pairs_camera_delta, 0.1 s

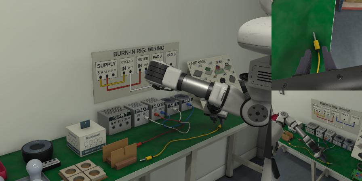R 423 159 1479, 33 60 73, 85 16 -51, 26. Base. Camera 637, 0 -96 -29

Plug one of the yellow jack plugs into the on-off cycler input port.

position x=+8 y=+13 z=+18 rotation rx=+0.0 ry=-2.3 rz=-0.7 | base forward=+0 left=+0 turn_left=+0.0
